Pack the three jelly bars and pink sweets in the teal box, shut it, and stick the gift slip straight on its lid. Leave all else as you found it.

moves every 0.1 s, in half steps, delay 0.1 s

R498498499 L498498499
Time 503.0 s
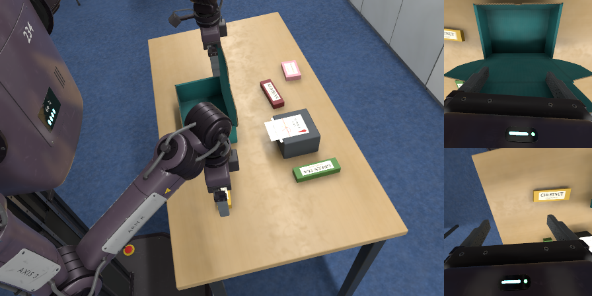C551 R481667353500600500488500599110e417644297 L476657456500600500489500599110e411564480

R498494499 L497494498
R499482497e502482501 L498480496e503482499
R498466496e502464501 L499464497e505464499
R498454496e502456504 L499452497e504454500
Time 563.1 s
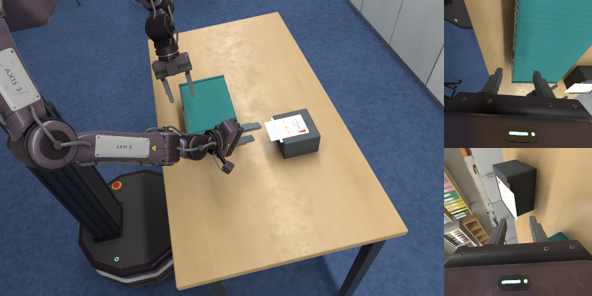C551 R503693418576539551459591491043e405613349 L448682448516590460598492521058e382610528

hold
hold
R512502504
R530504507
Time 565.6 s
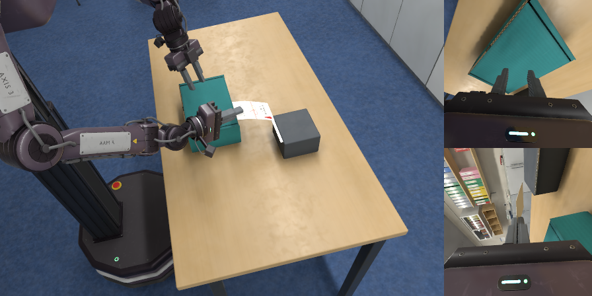C551 R491679429583517553483598496000e395615351 L460681462525595480558502582036e379613522

R391498564501502498500 L530496544506434512500
R393498563 L530494544505434514500
R403498558 L529496541505436511500
R428500544 L524498535504448508500
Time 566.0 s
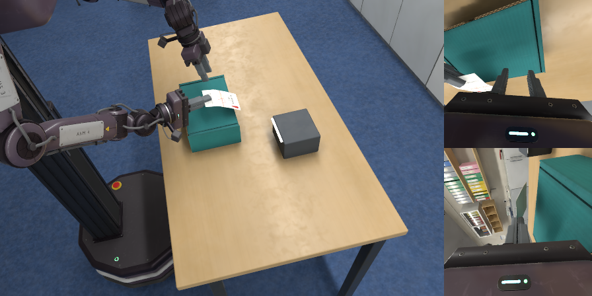C551 R467679444584516552483598496000e383617357 L468681472522597495510503599036e381617513

R450500531 L518496526503462507500
R474498516 L508496513502478504500
hold
L498498499
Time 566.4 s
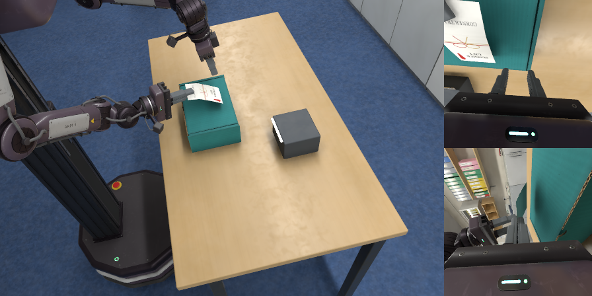C551 R456679451584516552483599496000e377618361 L472680478517599503480501598036e383618506

hold
R498502499 L500500497
R500516500 L503502482
R500530500 L507504463
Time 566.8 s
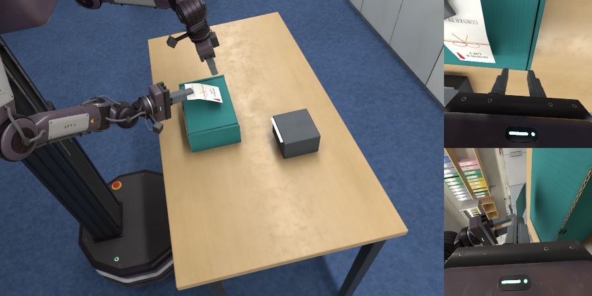C551 R456679451584516552483599496000e377618361 L472681477517598503480500598036e384618506

R498538499 L512506442
R495540496 L514508429
R495534496 L515512425
R494526498500502500500 L513518431
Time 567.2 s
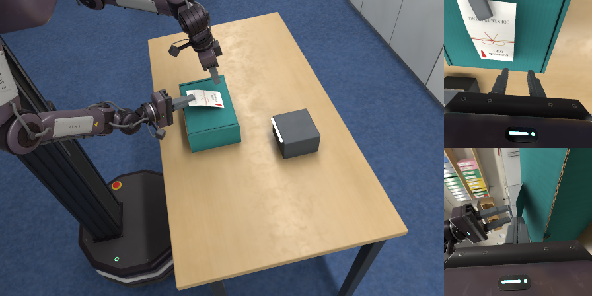C551 R456687451584516552483599496000e378619367 L475682466517598503480500598036e389617503

R496514499 L508532454
R497504500499500502500 L502546480
L499542494
R497500500500500500512 L497528500
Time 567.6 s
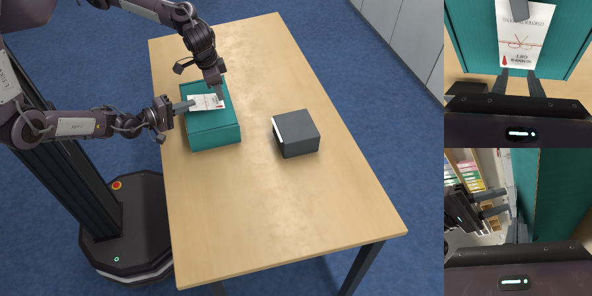C551 R455691451584516552483598497000e378620370 L477690455517598504480500598036e395615500

L497516500
L497510500
hold
hold
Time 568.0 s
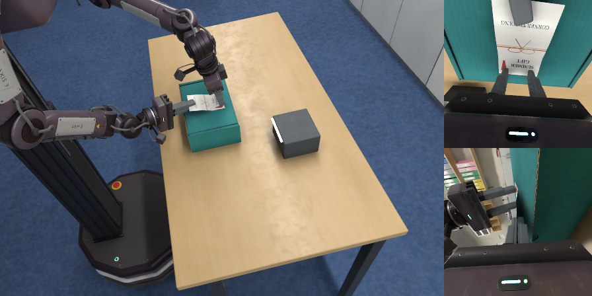C551 R455691451584516552483598497000e378620370 L477694455517598503480500598036e396615500

hold
hold
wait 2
L497494500
L495486506e500498507
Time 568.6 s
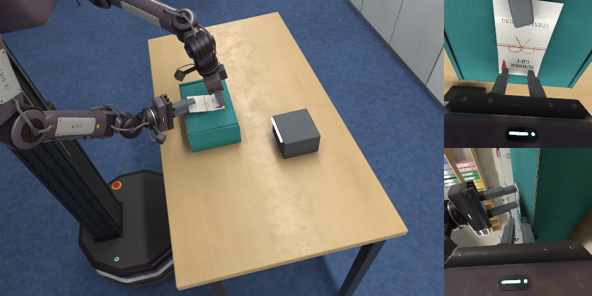C551 R455691451584516552483598497012e378620370 L477694455517598503480500598036e396615500

L490486525
L485494538
L486504529
R496498499 L495510511
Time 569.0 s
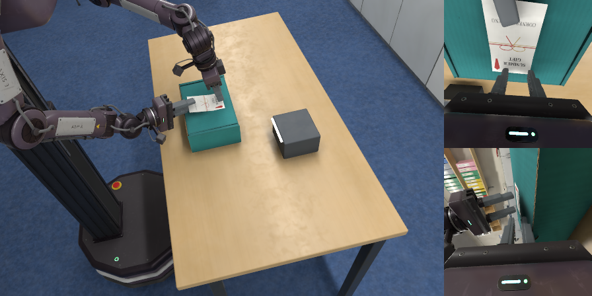C551 R455691451584516552483598497012e378620370 L475692460517598504480500598036e394615503

R481494496 L500510500
R463488490 L500506497
R439482483 L497502498
R425478470500500500540
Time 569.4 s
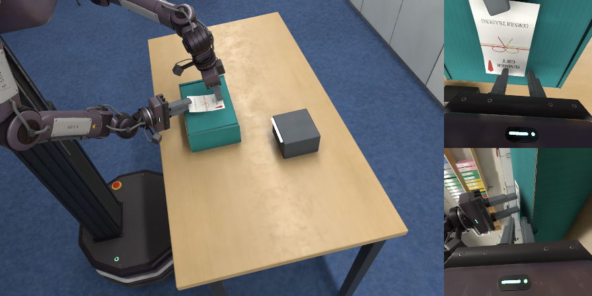C551 R451690450584517552483598496012e376619368 L475694461517598503480500598036e394615504

R446474441501500498540
R479472410501500498540
R499470396500500500540 L498494499
R505470395500500500531 L492486497
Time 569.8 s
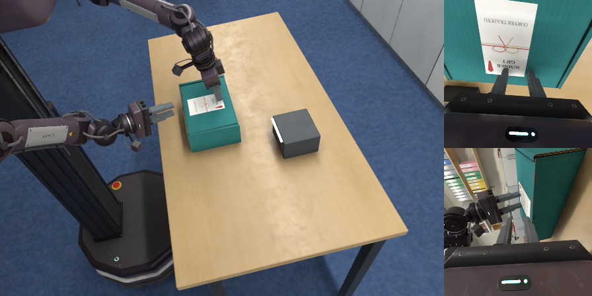C551 R440684438584517552483598496029e369614354 L475694461518598503480501598036e394615504

R506472400 L463488493
R503476411 L435496490
R498480434 L450504491
R498486459e510482473 L481510499
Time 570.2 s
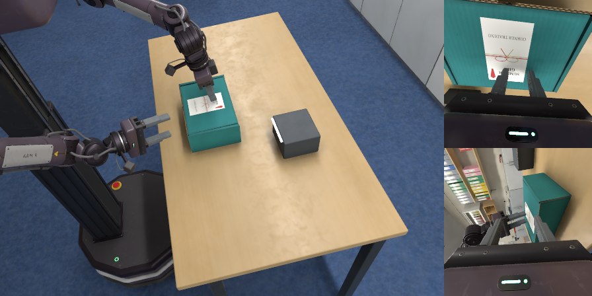C551 R441679415584517552482598496060e369604337 L468692460517598503480500598036e387617506

R502494480 L499512502
L502508501
hold
R496498502 L497502500
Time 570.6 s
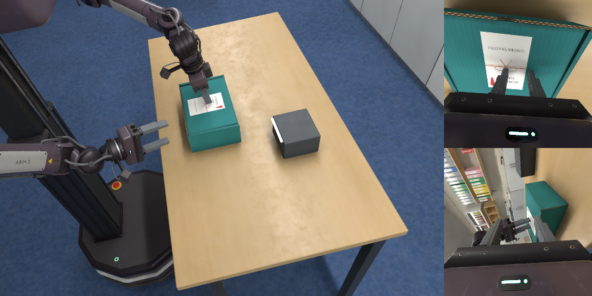C551 R441677410584517552482598496060e371602333 L466694459517598504480500598036e387617506

hold
L496500502
L496492502
L498486499
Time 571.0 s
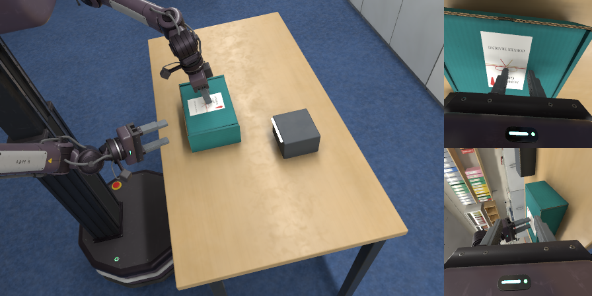C551 R441677410584517552483598496060e370602333 L466694459517598503480500598036e387617507

L504486478
L507492460
L505502469
L500510490
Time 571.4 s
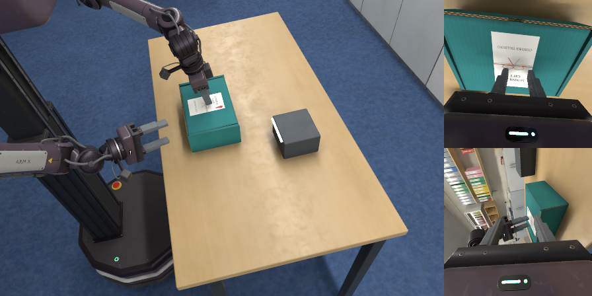C551 R441677410584517552483598496060e370602333 L466692455517598503480500598036e388617504

L500510500
L498508503
hold
hold
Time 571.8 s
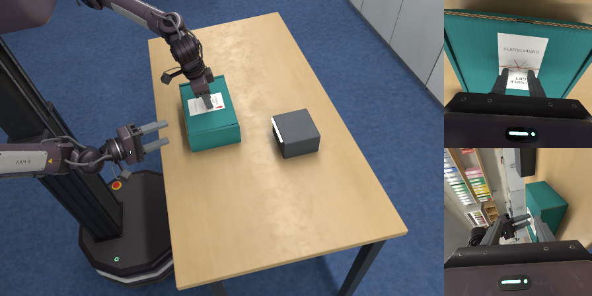C551 R441677410584517552483598496060e370602333 L467694453517598503480500598036e389617503

hold
hold
L496492502
L490486500
L463488493
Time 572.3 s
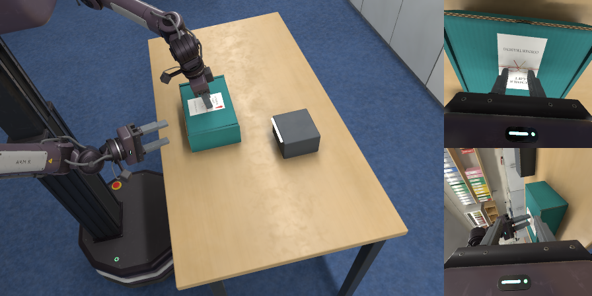C551 R441677410584517552483598496060e370602333 L466693453517598504480500598036e389617503

L438494487
L450504491
L481510499
L499512502
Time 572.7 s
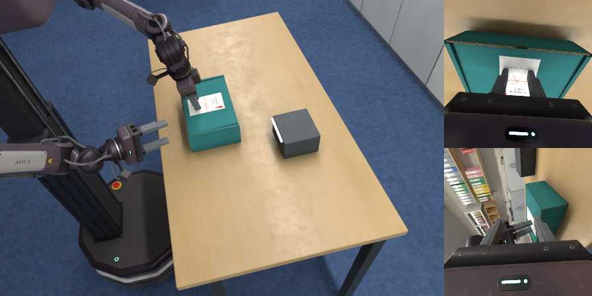C551 R441677410584517552483598496060e370602333 L457693451517598503480500598036e383618506

L502508501
hold
L497500500
hold
hold
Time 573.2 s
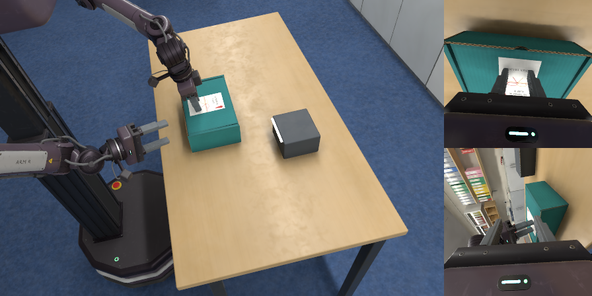C551 R441677410584517552483598496060e370602333 L457695451517598503480500598036e383618506

L497492500e505498504
L496484505
L494486525
L489496542
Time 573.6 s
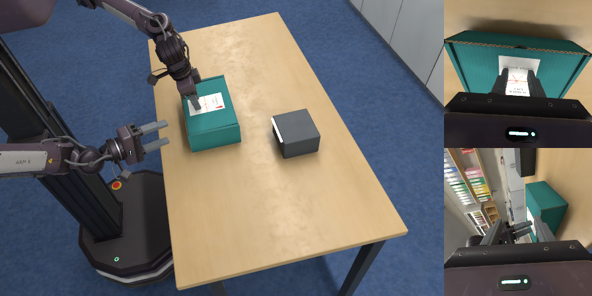C551 R441677410584517552483598496060e370602333 L457693452517598503480500598036e383618507

L492504531
L496510512
L500510500
L498508499
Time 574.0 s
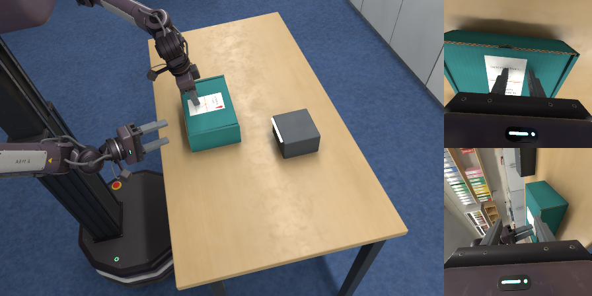C551 R441677410584517552483598496060e370602333 L456694458517598503480500598036e381618510

hold
hold
hold
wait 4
L497478500
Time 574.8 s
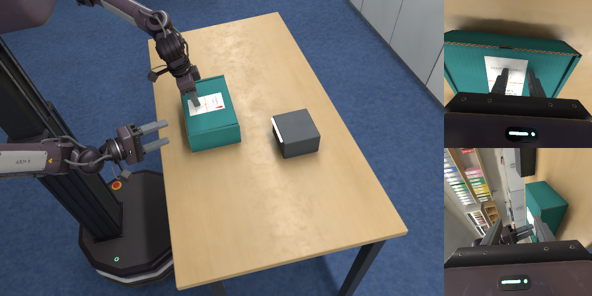C551 R441677410584517552483598496060e370602333 L456695457517598503480500598036e381617510

L496454509500500500534
R496498502 L491440540
L482440579
L475448606
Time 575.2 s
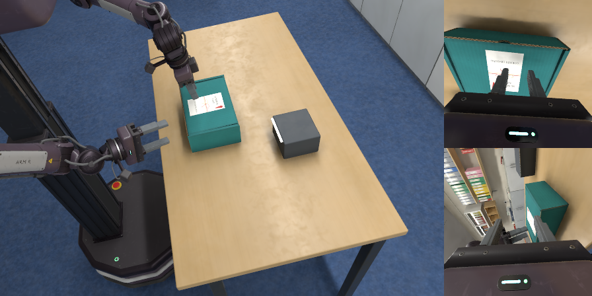C551 R441677410584517552483598496060e370602333 L455687461517598503480500598036e376618510

L473456616
L475460616e448504472
L477464610
L481472585
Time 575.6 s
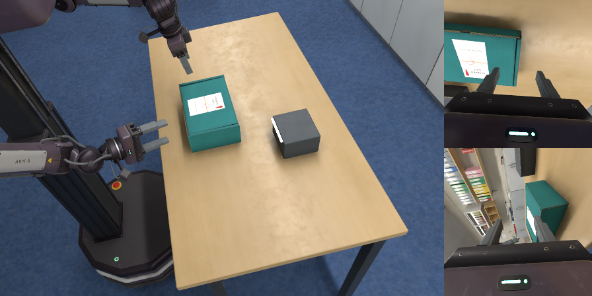C551 R441677410584517552483598496060e370602334 L450676485518598503480501598070e361619507

L484482555
L492490529
hold
hold
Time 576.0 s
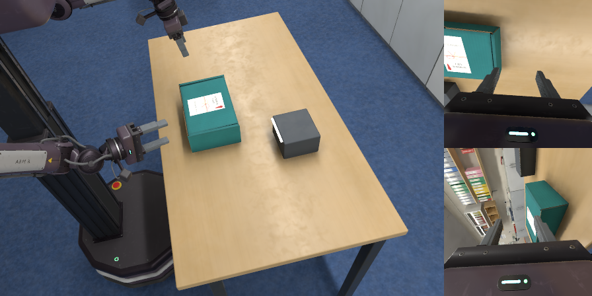C551 R441677410584517552483598496060e370602334 L447672498517598503480501598070e358620499

hold
hold
hold
hold
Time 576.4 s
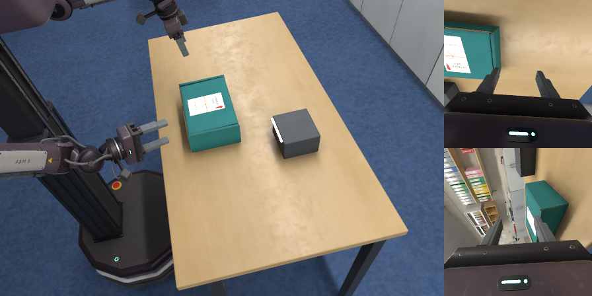C551 R441677410584517552483598496060e370602334 L448672498517598503480500598070e358620499

hold
hold
hold
hold
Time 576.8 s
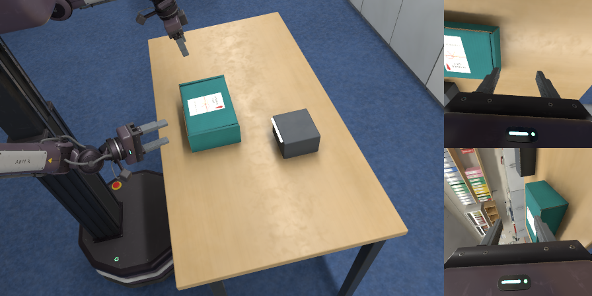C551 R441677410584517552483598496060e370602334 L448672498517598503480500598070e358620499

done
